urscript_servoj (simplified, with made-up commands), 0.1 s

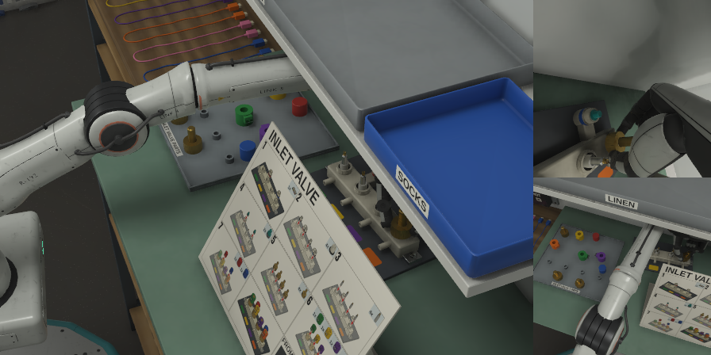R joints 0 57 33 -69 90 11, 839 -162 65, -26 -34 -90, 76 -65 3, 16, tips 20 39 176, 22 90 178, 9 63 89, -14 60 80, -31 59 72. Torso joints 320. Base. Camera 407 -1131 1130, 14 72 -68, 98 -22 -3
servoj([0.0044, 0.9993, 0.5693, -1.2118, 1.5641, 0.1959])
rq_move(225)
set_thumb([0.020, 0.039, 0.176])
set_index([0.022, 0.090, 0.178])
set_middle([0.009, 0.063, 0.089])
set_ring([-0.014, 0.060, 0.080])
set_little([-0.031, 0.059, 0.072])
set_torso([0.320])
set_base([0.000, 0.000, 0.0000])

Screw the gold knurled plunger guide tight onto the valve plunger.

servoj([0.0020, 0.9947, 0.5800, -1.2164, 1.5559, 0.1966])
rq_move(228)
set_ring([-0.014, 0.060, 0.079])
